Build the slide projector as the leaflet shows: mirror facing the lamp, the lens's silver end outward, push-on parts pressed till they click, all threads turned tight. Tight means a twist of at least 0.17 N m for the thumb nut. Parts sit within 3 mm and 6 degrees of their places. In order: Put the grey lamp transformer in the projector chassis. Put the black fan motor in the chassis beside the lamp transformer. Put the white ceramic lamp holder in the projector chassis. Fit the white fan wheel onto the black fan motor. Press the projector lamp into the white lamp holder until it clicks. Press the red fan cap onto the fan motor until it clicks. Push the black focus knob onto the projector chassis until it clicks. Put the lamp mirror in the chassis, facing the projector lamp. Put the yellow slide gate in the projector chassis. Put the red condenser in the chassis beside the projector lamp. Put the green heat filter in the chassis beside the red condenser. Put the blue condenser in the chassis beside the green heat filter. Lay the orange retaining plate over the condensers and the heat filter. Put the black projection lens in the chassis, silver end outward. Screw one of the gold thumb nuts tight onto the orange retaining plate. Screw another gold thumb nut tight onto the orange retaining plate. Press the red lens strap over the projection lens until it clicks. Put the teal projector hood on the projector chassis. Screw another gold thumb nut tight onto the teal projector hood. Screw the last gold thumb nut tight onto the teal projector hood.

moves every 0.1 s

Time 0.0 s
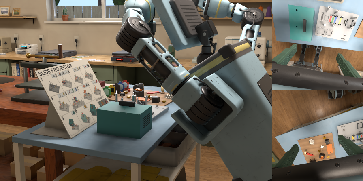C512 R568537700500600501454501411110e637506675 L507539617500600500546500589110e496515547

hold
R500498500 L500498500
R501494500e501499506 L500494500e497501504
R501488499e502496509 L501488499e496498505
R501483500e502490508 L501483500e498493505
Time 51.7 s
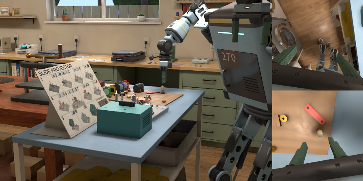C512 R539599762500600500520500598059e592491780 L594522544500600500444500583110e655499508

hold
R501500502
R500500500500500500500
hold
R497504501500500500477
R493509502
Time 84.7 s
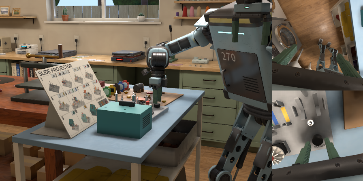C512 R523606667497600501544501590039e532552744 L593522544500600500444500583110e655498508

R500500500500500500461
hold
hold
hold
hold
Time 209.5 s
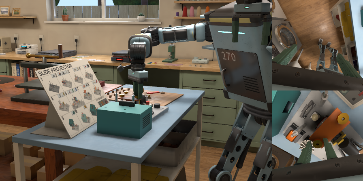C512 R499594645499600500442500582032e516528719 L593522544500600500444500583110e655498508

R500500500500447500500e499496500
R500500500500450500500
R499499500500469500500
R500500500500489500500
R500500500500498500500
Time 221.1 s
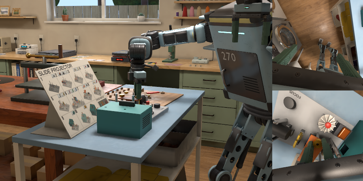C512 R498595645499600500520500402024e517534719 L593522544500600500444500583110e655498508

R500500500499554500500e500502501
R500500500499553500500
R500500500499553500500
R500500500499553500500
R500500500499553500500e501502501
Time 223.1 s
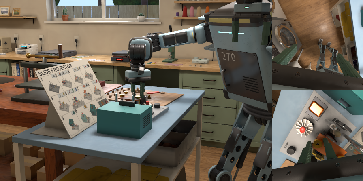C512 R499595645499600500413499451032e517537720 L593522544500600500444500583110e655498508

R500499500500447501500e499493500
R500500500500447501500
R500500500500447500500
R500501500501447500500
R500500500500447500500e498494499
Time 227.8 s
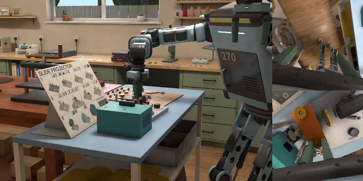C512 R498595645498600500569501572022e516530719 L593522544500600500444500583110e655498508

R500500500499555500500
R500500500499555500500e501502501
R500500500499556500500
R500500500499556500500
R500500500499555500500
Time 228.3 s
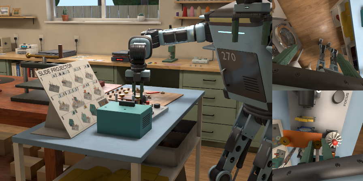C512 R499595645499600500598501479022e516532719 L593522544500600500444500583110e655498508

R500500500500555500500e500502501
R500500500500555500500
R500500500499555500500
R500500500499555500500e501502501
R500500500499556500500
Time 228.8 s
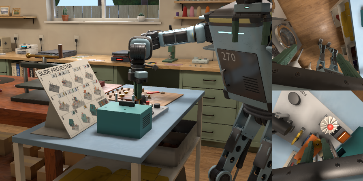C512 R499595645498600500534501406022e517533720 L593522544500600500444500583110e655498508

R500500500499555500500
R500500500499550500500
R500500500499545499500e500502501
R500500500500539499500
R500500500500533500500
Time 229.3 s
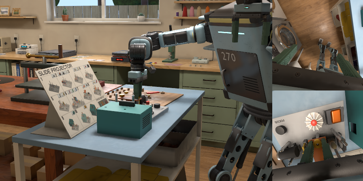C512 R499595645499600500452499412023e517535720 L593523544500600500444500583110e655499508

R499500500500531500500
R499500501500528500500
R500500500500518500500
hold
hold
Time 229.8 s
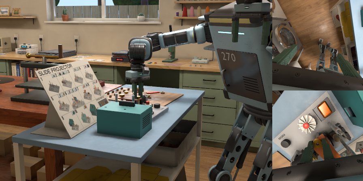C512 R498595645499600500423499436024e517536720 L593522544500600500444500583110e655498508

hold
R500500500500500500510
R500500500500500500508
hold
hold
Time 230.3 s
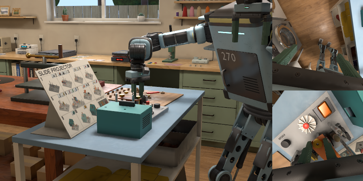C512 R498595645499600500423499436032e517536720 L593522544500600500444500583110e655498508

R500495500
R500486500
R501481505500499500500
R503481514500496500500e502488515
R505486527500492500500e506488527
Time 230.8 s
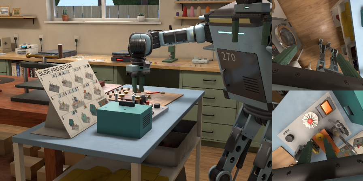C512 R499587649498600500426499433032e517533723 L593522544500600500444500583110e655498508

R507493540500487500500
R509502549500485500500
R510506552500484500500
R510508553500484499500
R510509552500484499500
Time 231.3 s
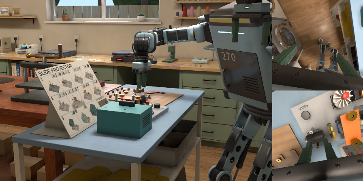C512 R504589675499600499447499415032e527530746 L593522544500600500444500583110e655498508

R510509552500484500500
R509509552500484500500
R509509553500484500500
R510510553500484500500
R510509552501484500500
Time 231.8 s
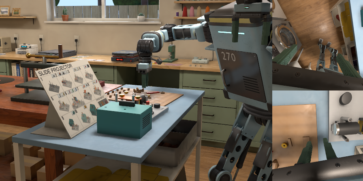C512 R508594701499600499472499404032e546525768 L593522544500600500444500583110e655498508

R510509552501484499500
R509509552500483499500
R509509553500483500500
R510509553500484500500e536487516
R510509552500484500500e535490513
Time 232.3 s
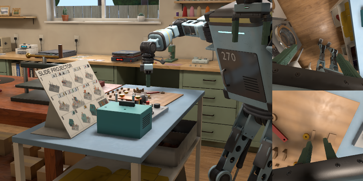C512 R514599732500600499505499400032e565517780 L593522544500600500444500583110e655498508

R509509552500484500500
R510510552500483500500
R509509551500484500500
R509511548500485500500
R507512539501488500500
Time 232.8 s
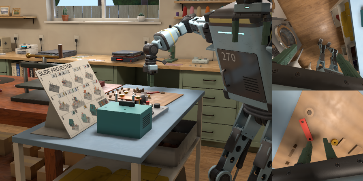C512 R518604759500600499533499406032e580511784 L593522544500600500444500583110e655499508

R504514527501491500500
R502511515
R501506506500498500500
hold
hold
hold
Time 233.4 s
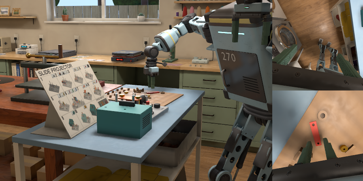C512 R519608764500600500539500408032e581511784 L593522544500600500444500583110e655499508

R505508502501501501505
R510516505
R508519504e498504500
R503518502e495507500
R500511500
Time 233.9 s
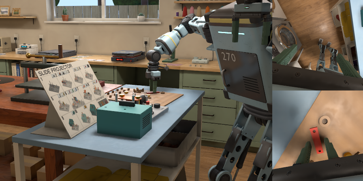C512 R522615766499600501538501408037e580512784 L594522544500600500444500583110e655498508

R500504500
hold
hold
R500500500500500500464
hold
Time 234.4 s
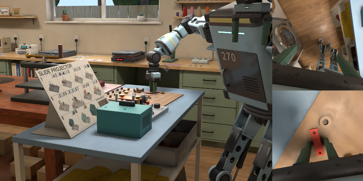C512 R522616766499600501538501408030e579513784 L593522544500600500444500583110e655498508

hold
hold
R500498499
R499491498
R498483494500502500500
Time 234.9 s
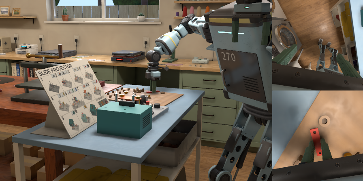C512 R522614765499600501538501408019e580512784 L593522544500600500444500583110e655498508

R496478481500505500500
R492477467500509500500
R490481457500512500500
R489485451500513500500
R488488449500513500500
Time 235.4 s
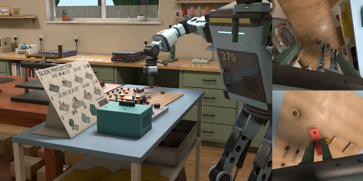C512 R517604745499600501520501402019e576513783 L593522544500600500444500583110e655498508

R488489449500514499500
R488489449500514499500
R489489449500514500500
R488490449499514500500
R488490449499514500500
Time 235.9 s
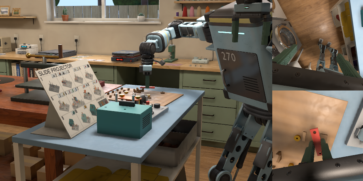C512 R511598717500600500494500400019e559520777 L593522544500600500444500583110e655498508

R488489449500514500500
R488489448500514500500
R488490448500514500500e461510470
R488490449499514500500
R488492452499514500500
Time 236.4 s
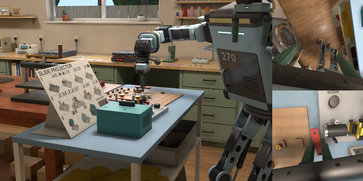C512 R505592690500600500468500405019e538527761 L593522544500600500444500583110e655499508

R490498456500512500500
R493505468500509500500
R496509480500506500500
R498508491
hold
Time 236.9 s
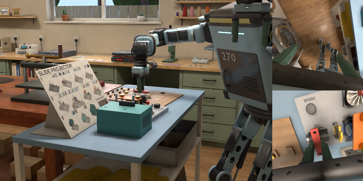C512 R502595677500600500457500410019e529531749 L593522544500600500444500583110e655498508

hold
hold
hold
R500504500
R500509500500500501500
R500511500
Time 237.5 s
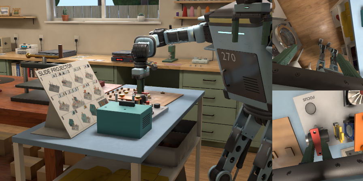C512 R502597677499600500457500410019e529532749 L593522544500600500444500583110e655498508

R501510500
R500509500
R500509500
R500510500
R500513501
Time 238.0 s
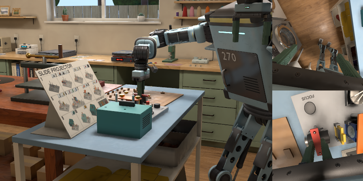C512 R502599677498600500457499410019e529533749 L594522544500600500444500583110e655498508

R500514501
hold
hold
R501508500
R501503500
R501500500
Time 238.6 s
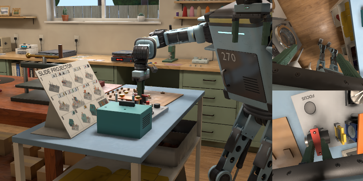C512 R502600677499600500457499410019e529533749 L593523544500600500444500583110e655499508

R501497500
hold
hold
R500497500500500500514
hold
hold
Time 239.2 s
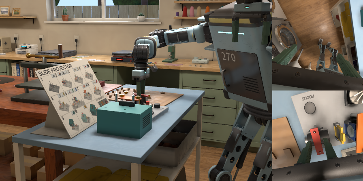C512 R502599677498600500457499410033e529533749 L594522544500600500444500583110e655498508

hold
R500496500
R500487499
R499476493
R496468483e489489486
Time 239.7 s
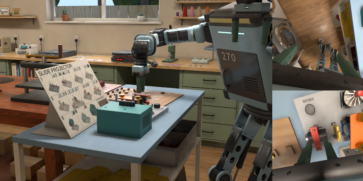C512 R502591675498600500457499410033e528531749 L593522544500600500444500583110e655498508

R493467472501499500500
R490472461
R488479454500499499500
R487486450500499499500
R487491449500498500500
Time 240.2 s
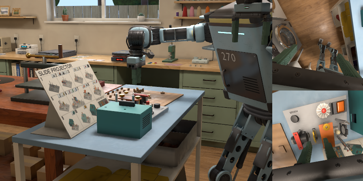C512 R496579652500600501459500409033e518528729 L593522544500600500444500583110e655499508

R487495448e487497449
R487497448499499500500e490496449
R487498448499499500500
R487501448500498500500
R486498448
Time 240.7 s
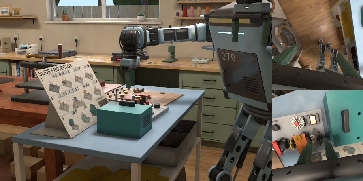C512 R490578624500600501461501408033e514527700 L593522544500600500444500583110e655498508

R487500449499499500500
R488502452499499500500
R490505461
R492509473499499501500
R495509485
